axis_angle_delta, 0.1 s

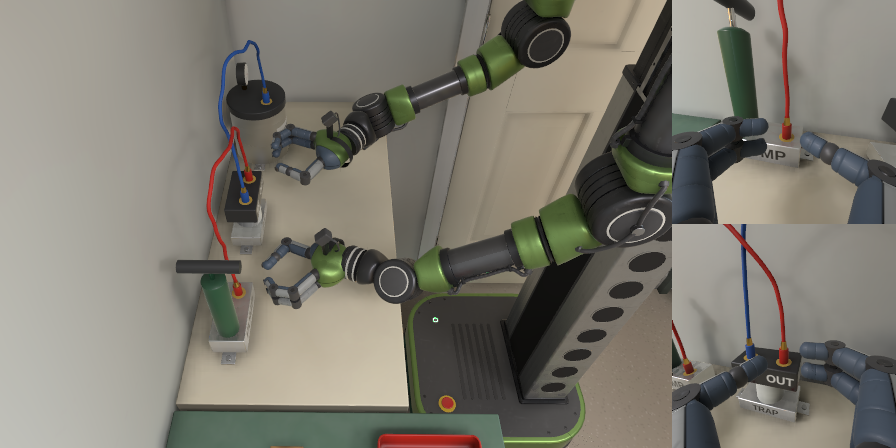R 582 -43 1007, 97 25 -1, 25 -96 9, 31, tips 0 -25 130, 12 23 131, -12 24 131. L 585 189 943, 98 20 -9, 19 -98 -8, 31, tips 0 24 130, 12 -23 130, -12 -24 130. Base. Camera 455 701 1662, 1 -66 -75, -100 -1 0

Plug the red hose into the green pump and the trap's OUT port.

right position: -4.4 -1.6 2.9; rotation: 0.21 -0.98 0.02 0.3; gripper: 3.1; thumb: 0.0 0.0 0.0; index: 0.0 0.0 0.0; middle: 0.0 0.0 0.1
left position: -4.5 0.7 3.1; rotation: 0.12 -0.62 0.78 0.6; gripper: 3.0; thumb: 0.0 -0.1 0.0; index: 0.0 -0.1 0.0; middle: 0.0 0.0 0.0
base: 0.0 0.0 0.0
